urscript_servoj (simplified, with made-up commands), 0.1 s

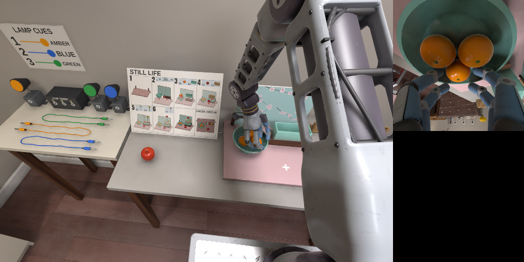R joints -9 53 103 -31 49 65, 669 -18 95, -26 -43 -86, 86 -51 0, 54, tips 18 -35 147, 18 35 147, -18 27 146, -18 -26 146. Torso joints 556. Base. Camera 194 198 703, 64 7 -77, 10 -99 0
servoj([-0.1647, 0.9263, 1.7944, -0.5350, 0.8535, 1.1399])
rq_move(145)
set_thumb([0.018, -0.035, 0.147])
set_index([0.018, 0.035, 0.147])
set_middle([-0.018, 0.027, 0.146])
set_ring([-0.018, -0.026, 0.146])
set_torso([0.556])
set_base([0.000, 0.000, 0.0000])

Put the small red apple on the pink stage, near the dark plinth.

rq_move(122)
set_thumb([0.019, -0.040, 0.147])
set_index([0.018, 0.042, 0.147])
set_middle([-0.018, 0.039, 0.146])
set_ring([-0.018, -0.039, 0.146])
set_base([0.000, 0.000, -0.0001])
